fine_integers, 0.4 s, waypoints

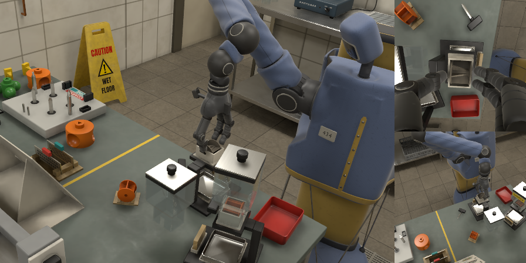R 591 -308 209, -1 -1 -100, -99 14 0, 53, tips 0 -39 176, 15 37 178, -15 37 178. Base. Camera 1635 218 975, -74 -41 -53, -53 85 8
59058,-30838,20894,20518,-23636,79,5348,0,-3868,17620,1517,3743,17795,-1517,3716,17812,0,0,0

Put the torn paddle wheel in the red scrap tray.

59079,-30842,20899,20522,-23641,82,3765,0,-3038,17648,1517,2915,17814,-1517,2869,17823,-7,1,0
